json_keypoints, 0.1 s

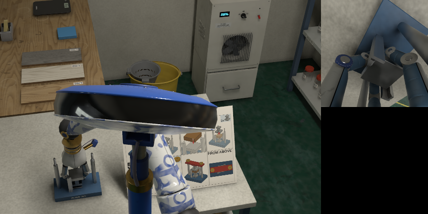R 498 266 59, 7 0 -100, -100 5 -7, 7, tips 0 -5 144, 11 6 144, -15 8 144. Base. Camera -695 292 1362, 74 -21 -64, -26 -97 2
{"arm": {"points": [489.9, 265.1, 178.7, 512.0, 264.8, 60.0, 484.8, 266.2, 58.0], "thumb": [0.0, -4.7, 144.1], "index": [11.5, 6.2, 144.3], "middle": [-15.2, 8.3, 144.3]}, "base": [0.0, 0.0, 0.000]}

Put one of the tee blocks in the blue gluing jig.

{"arm": {"points": [489.9, 265.3, 176.5, 507.3, 265.1, 57.3, 487.4, 266.3, 56.1], "thumb": [2.0, 1.8, 140.5], "index": [-3.5, 2.2, 137.3], "middle": [-2.3, 4.9, 139.2]}}
